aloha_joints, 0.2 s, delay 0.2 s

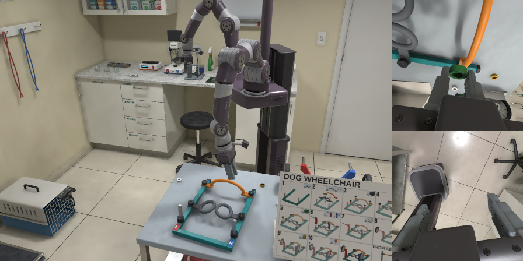R joints 42 3 27 117 0 33 -42, 279 -386 334, 0 0 -100, 0 -100 0, 94. L joints 45 43 36 88 -44 23 -37, 269 480 128, -24 15 -96, -57 -82 1, 27. Torso joints 915. Base. Camera 653 1548 898, -19 -88 -44, -97 22 -2
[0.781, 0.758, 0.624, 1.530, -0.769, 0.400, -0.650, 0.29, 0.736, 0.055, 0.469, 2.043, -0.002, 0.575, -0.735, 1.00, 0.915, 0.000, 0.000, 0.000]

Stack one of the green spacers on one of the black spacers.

[0.677, 0.818, 0.571, 1.414, -1.026, 0.361, -0.896, 0.18, 0.736, 0.056, 0.468, 2.042, -0.001, 0.576, -0.735, 1.00, 0.915, 0.000, 0.000, 0.000]
